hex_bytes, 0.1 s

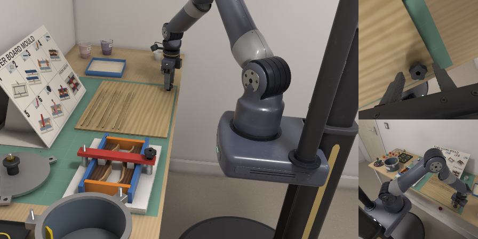R 7 661 1434, 0 100 0, 27 0 96, 56. Base. Camera 1501, 4 50 86, 100 -8 0

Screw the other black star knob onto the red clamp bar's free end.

8037F880E8008008007E6800800800
